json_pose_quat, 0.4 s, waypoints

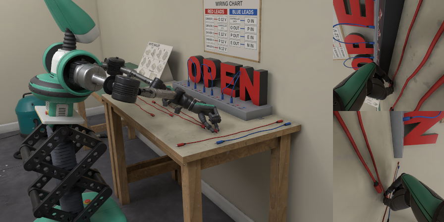R 553 -498 13, 1 -72 -70, 100 -3 4, 1, tips 14 35 125, 16 58 127, 6 44 74, -10 41 66, -22 39 59. L 565 -10 13, 5 71 -71, -100 3 -4, 1, tips 13 -35 125, 15 -59 127, 6 -43 74, -10 -40 66, -21 -39 59. Base. Camera -256 -1699 578, 41 86 -31, 89 -45 -6
{"right": {"position": [0.553, -0.498, 0.013], "rotation": [0.284, 0.665, 0.637, -0.266], "gripper": 0.001, "thumb": [0.014, 0.035, 0.125], "index": [0.016, 0.058, 0.127], "middle": [0.006, 0.044, 0.074], "ring": [-0.010, 0.041, 0.066], "little": [-0.022, 0.039, 0.059]}, "left": {"position": [0.565, -0.010, 0.013], "rotation": [0.288, -0.649, 0.657, 0.252], "gripper": 0.001, "thumb": [0.013, -0.035, 0.125], "index": [0.015, -0.059, 0.127], "middle": [0.006, -0.043, 0.074], "ring": [-0.010, -0.040, 0.066], "little": [-0.021, -0.039, 0.059]}, "base": [0.000, 0.000, 0.000]}

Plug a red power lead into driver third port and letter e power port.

{"right": {"position": [0.553, -0.499, 0.010], "rotation": [0.282, 0.665, 0.638, -0.267], "gripper": 0.000, "thumb": [0.017, 0.051, 0.119], "index": [0.019, 0.041, 0.120], "middle": [0.006, 0.044, 0.070], "ring": [-0.010, 0.041, 0.062], "little": [-0.021, 0.040, 0.056]}, "left": {"position": [0.565, -0.010, 0.010], "rotation": [0.286, -0.648, 0.658, 0.254], "thumb": [0.017, -0.051, 0.120], "index": [0.019, -0.040, 0.120], "middle": [0.007, -0.043, 0.070], "ring": [-0.010, -0.040, 0.061], "little": [-0.021, -0.039, 0.056]}}
